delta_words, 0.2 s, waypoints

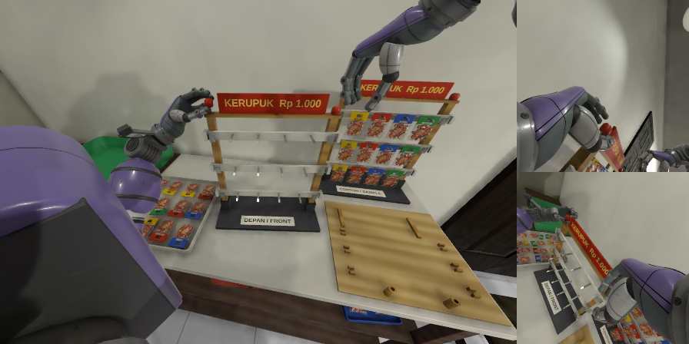R 201 99 356, 0 100 0, -47 0 88, 30, tips 15 24 124, 21 69 125, 3 69 125, -12 70 121. L -138 135 466, 94 -27 -20, -5 48 -87, 32, tips 15 -23 124, 24 -70 125, 6 -70 126, -10 -40 64. Base. Head 42 38. Camera 1277, 0 62 79, 100 0 0

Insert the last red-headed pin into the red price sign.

R right 0t500499500i500501500m500500500r499500501 L left 20 up 7 away 4 tipleft 2 open 1t500500500i500500500m500500500r500501501 B500500500
